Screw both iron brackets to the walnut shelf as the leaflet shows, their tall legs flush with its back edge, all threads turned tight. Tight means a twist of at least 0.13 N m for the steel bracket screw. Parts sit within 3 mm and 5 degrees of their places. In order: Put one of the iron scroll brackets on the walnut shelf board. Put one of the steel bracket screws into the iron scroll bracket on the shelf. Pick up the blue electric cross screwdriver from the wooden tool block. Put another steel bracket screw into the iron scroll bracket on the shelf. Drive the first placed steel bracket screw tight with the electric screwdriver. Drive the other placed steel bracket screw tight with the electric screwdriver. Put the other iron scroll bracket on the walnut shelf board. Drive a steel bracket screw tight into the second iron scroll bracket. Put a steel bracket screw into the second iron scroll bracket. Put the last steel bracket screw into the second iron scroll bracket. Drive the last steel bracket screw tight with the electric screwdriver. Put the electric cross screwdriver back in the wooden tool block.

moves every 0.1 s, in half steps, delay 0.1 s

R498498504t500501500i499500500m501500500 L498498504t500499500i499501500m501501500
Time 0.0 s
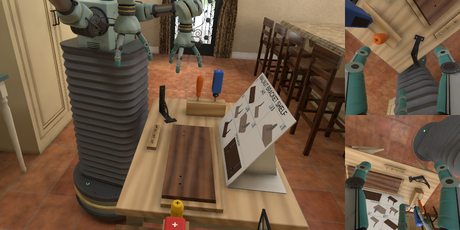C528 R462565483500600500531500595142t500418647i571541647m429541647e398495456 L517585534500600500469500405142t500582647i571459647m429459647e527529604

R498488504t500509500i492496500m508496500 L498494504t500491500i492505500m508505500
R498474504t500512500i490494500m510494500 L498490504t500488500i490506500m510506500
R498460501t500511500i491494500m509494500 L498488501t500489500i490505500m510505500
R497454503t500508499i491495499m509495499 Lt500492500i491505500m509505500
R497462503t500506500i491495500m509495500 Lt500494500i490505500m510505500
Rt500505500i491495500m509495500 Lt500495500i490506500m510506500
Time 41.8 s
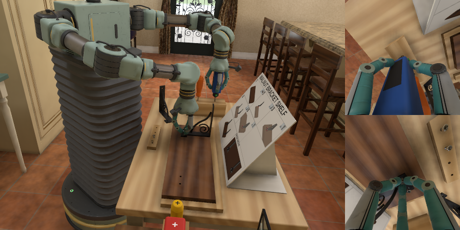C528 R519634469500600500457500590007t500488646i511506646m491505646e452560449 L559612534500600500497500400039t500524645i525486646m474485645e544546604

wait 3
R494498499
Rt500503499i497499499m503499499
Rt500501500i499500500m501500500
R496498501t500499500i501500500m499500500
Rt500498500i502501500m498501500
Rt500497500i503502500m497502500
hold
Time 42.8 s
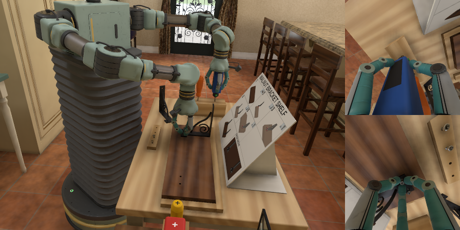C528 R518635469500600500457500590011t500485646i512506646m489506646e452560449 L559612534500600499497500400039t500524645i525486646m474485645e544546604

Ri502501500
Rt500499500i501501500m498501500
R496492501t500496500i503502500m496503500
R494472502500498500500t500489500i509506500m490506500 Lt500477489i457517470
R494450508502490499500
R486436524503464497500m493504500
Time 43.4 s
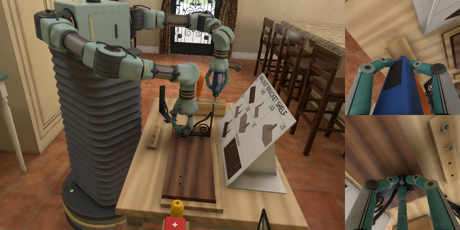C528 R518633469500600500456500590027t500477646i518510646m481510647e452558448 L559612534500600500497500400039t500524645i525486646m474485645e544546604

R479434543505438496500
R473444558507420496500
R471454562506414495500
R471464562506412495500
R471468562506410492500
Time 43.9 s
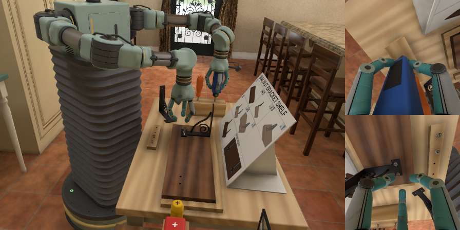C528 R514621480502600504420499559037t500473646i523513646m477513647e451550446 L559612534500600499497499400039t500524645i525486646m474485645e544546604

R471470562506410492500
R471472562505410491500
R471472562505410491500e503488503
R469472564505412488500 L496490501
R469472564505412488500 L496470501
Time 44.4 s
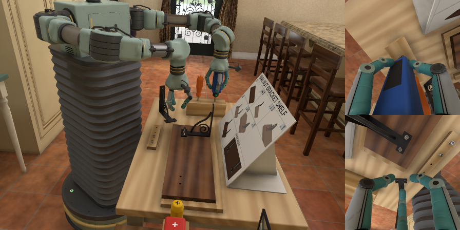C528 R509615493504599510400504497037t500473646i523513646m477513647e451545446 L559612534500600499497499400039t500524645i525486646m474485645e544547604

R471472562504412486500 L497444500
R471472562503412485500 L497416500
R471472562505412483500 L496400498t500478490m542517472
R469472564505412483500 L486396486
R471472562503412482500 L473404467
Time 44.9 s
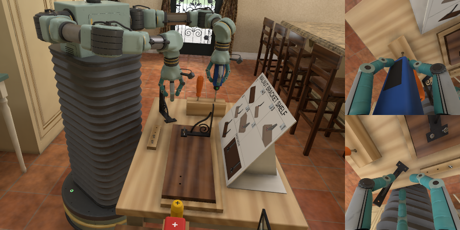C528 R504610507506599516424515437037t500473646i523513646m477513647e452541447 L559599534501600499497499400039t500524645i525486646m474485645e544539603

R471472562502412480500 L455432439
R471474562502412480500 L439462416
R471474562502412480500 L428488399503500500500
R471474562501414479500 L423500393
R471478562501414476500 L423504393
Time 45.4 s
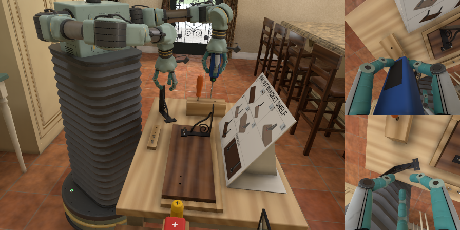C528 R498605521508597522481523404037t500473646i523513646m477513647e455536451 L548589519500600500497500400039t500524645i525486646m474485645e545534587

R470486561501416476500 L422506396
R473502556501426479500 L422506396
R477518545500440482500 L421506394e480520384
R486520527501462489500 L423508393e473522382
L425512396e467516387
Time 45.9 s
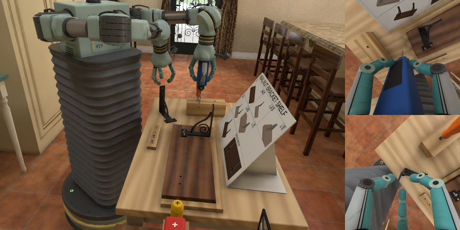C528 R493605533510596527537521410037t500473646i523513646m477513647e458536455 L532591496500600501497501400039t500524645i525486646m474485645e541537563

L433516408e466516401
R496498501 L442522423
L457530447
R497496503499500498500 L472536466
L485530484
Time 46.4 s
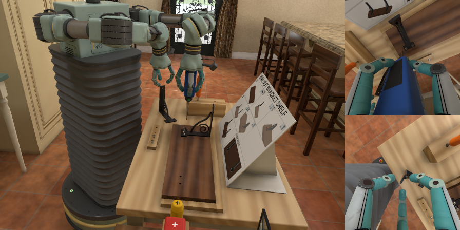C528 R493606533510596527542521412037t500473646i523513646m477513647e458537456 L520596479500600501497501400039t500524645i525486646m474485645e535541547

Lt500479490i457516470m543516471
hold
hold
Li458515471m542516472
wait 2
Li457516470
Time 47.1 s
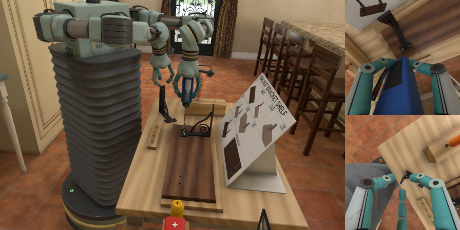C528 R493606533510596527542520412037t500473646i523513646m477513647e458536456 L519600478500600500497500400040t500524645i525486646m474485645e535543546

L497496500
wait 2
L499502498
L500506497
L499512498
L499514498
L497516500t500480491i457515471
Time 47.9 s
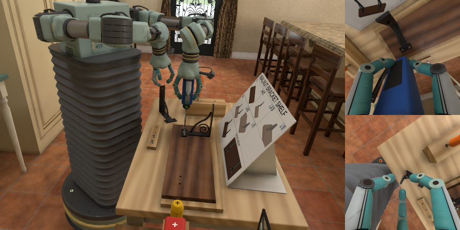C528 R493606533510596527542520412037t500473646i523513646m477513647e458536456 L520602477500600500497500400040t500524645i525486646m474485645e535544546

L497514503
L497512503
hold
L498514501
hold
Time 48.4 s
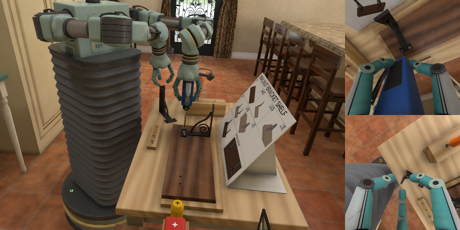C528 R493606534510596527542520412037t500473646i523513646m477513647e458537456 L520603477500600500497500400040t500524645i525485645m474485645e535545545

L497514503
L497514503
L497514503
L497514503
L497514503
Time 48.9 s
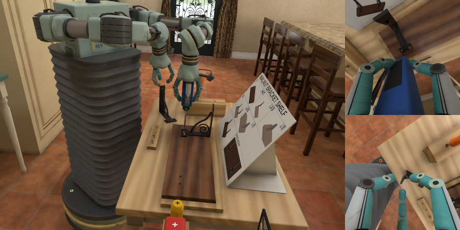C528 R493606534510596527542520412037t500473646i523513646m477513647e458537456 L520604477500600500497500400040t500524645i525485645m474485645e535545545

L497514503
L497514503
L498514504
L498514504t500481491m543515472
L498514504
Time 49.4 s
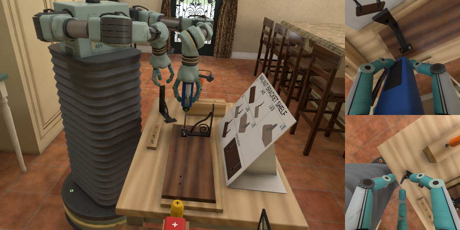C528 R493606534510596527542520412037t500473646i523513646m477513647e458537456 L520604477500600500497500400040t500524645i525485645m474485645e535546546

L497514503
L497514503
L497514503
L497514503
L497514503
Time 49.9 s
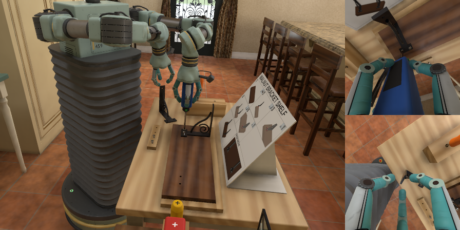C528 R493606534510596527542520412037t500473646i523513646m477513647e458537456 L520605477500600500497500400039t500524645i525485645m474485645e535546546

L497514503
hold
Lt500482492m543515472
Li457518468m544513472
Lt500483493i460521470m547511472
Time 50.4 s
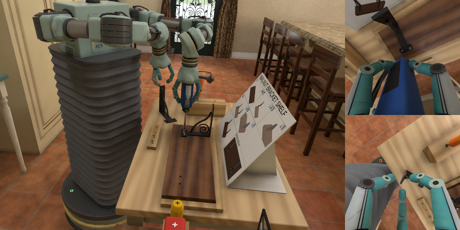C528 R493606534510596527542520412037t500473646i523513646m477513647e458537456 L520606477500600500498500400040t500523645i521482645m471487645e535546546

hold
Li461522471m547510471
Li461523469m548509471
Li462525470m549506471
Li464529468
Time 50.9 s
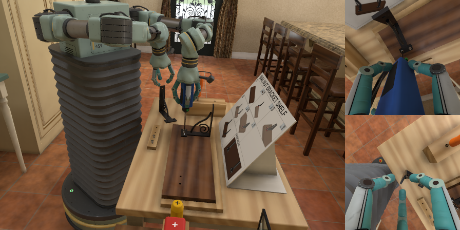C528 R493606533510596527542520412037t500473646i523513646m477513647e458537456 L520606477501600500499500400040t500523645i518477644m469491645e535546546

L497508505t499482492i465530470m550503471
L498502504
L497496503501498502500t499481491i465531469
L497494503501472502500
L497494503500444500500t499481491i466532469m551502471
L495492504500424500500t499480491i467530472
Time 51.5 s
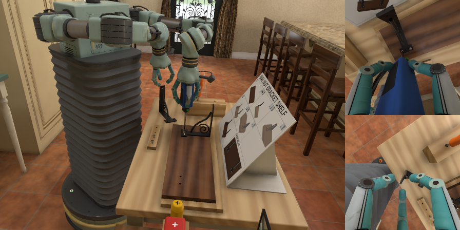C528 R493606533510596527542521412037t500473646i523513646m477513647e458537456 L520606478500600500514500401040t500524645i522482645m472489645e535547546

L497490503500416500500t499480490i465527472m548505471
L497490503500416500500t499479490i461523472m546510470
L498488501500424500500
L498488501502448499500t499480491i456519471m541515471
L496488501
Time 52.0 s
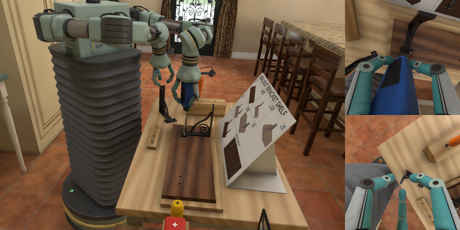C528 R493606533510596527542520412037t500473646i523513646m477513647e458536456 L520604478499600500566501425040t500523645i530488646m480482645e535550546

hold
Li455517471m540516471
hold
hold
L498482501t500481491i454517471m540516471e496500493
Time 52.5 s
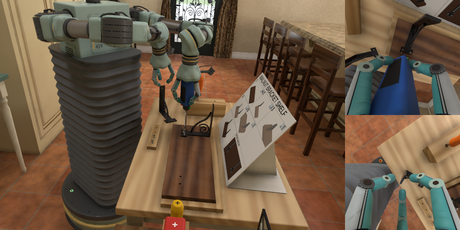C528 R493606533510596527542520412037t500473646i523513646m477513647e458536456 L519604478500600501568501427039t500523645i530487646m479482645e535549546

L496468495e495490491
L496460473
L494466451499500498500i454516470m539517471
L493484447
L491502458
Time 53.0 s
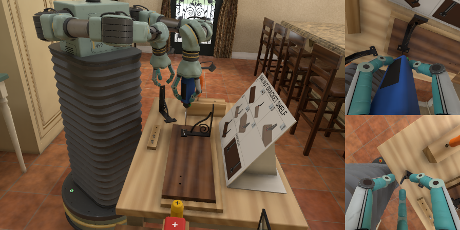C528 R493606534510596527542520412037t500473646i523513646m477513647e458536456 L519598472500600500568500427039t500523645i529486646m479483645e532546540

L495508478
L496506493
Li454516470
hold
hold
